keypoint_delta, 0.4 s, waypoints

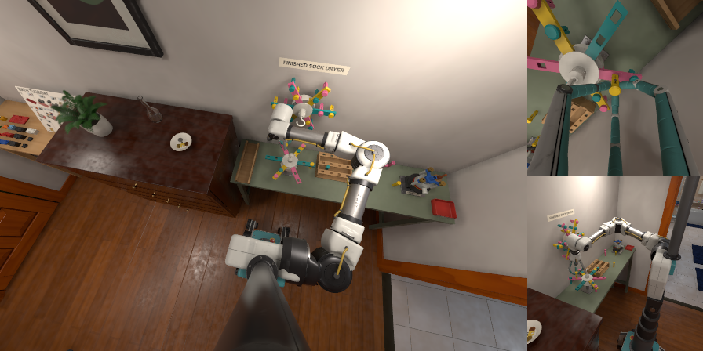R 125 878 529, 18 98 11, 2 -11 99, 17, tips 0 -15 199, 13 7 199, -13 8 199. Base. Camera 1853, 0 93 36, 100 0 0

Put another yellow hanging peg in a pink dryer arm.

R499510501502497514501501486t500518494i475485489m524487490 B500500500
